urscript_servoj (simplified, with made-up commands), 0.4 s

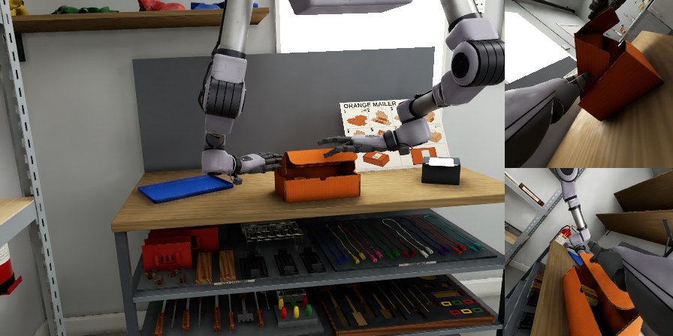R joints -40 2 111 80 -61 -106, 174 -62 915, 27 49 -83, 29 78 56, 16, tips 56 104 74, 27 117 119, 5 153 102, -20 145 97, -44 121 87. L joints -13 14 78 100 -56 -124, 340 164 844, 46 -40 -79, -27 79 -55, 29, tips 56 -104 74, 30 -143 97, 5 -153 102, -20 -145 97, -44 -122 85. Torso joints 666. Base. Camera -982 366 1214, 97 -12 -23, -13 -99 -4
right: servoj([-0.7013, 0.0329, 1.9401, 1.3968, -1.0608, -1.8446])
right: rq_move(212)
right: set_thumb([0.056, 0.104, 0.074])
right: set_index([0.027, 0.117, 0.119])
right: set_middle([0.005, 0.153, 0.102])
right: set_ring([-0.020, 0.145, 0.097])
right: set_little([-0.044, 0.121, 0.087])
left: servoj([-0.2269, 0.2417, 1.3619, 1.7417, -0.9739, -2.1567])
left: rq_move(178)
left: set_thumb([0.056, -0.104, 0.074])
left: set_index([0.030, -0.143, 0.097])
left: set_middle([0.005, -0.153, 0.102])
left: set_ring([-0.020, -0.145, 0.097])
left: set_little([-0.044, -0.122, 0.085])
set_torso([0.666])
set_base([0.000, 0.000, 0.0000])

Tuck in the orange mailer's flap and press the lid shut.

right: servoj([-0.6191, 0.0238, 1.8527, 1.3911, -1.0681, -1.8520])
right: rq_move(219)
right: set_thumb([0.055, 0.104, 0.074])
right: set_index([0.027, 0.112, 0.122])
right: set_little([-0.045, 0.122, 0.085])
left: servoj([-0.2281, 0.2398, 1.3623, 1.7353, -0.9718, -2.1601])
left: rq_move(181)
left: set_index([0.029, -0.141, 0.100])
left: set_ring([-0.020, -0.144, 0.097])
left: set_little([-0.044, -0.122, 0.086])
set_base([0.000, 0.000, -0.0001])
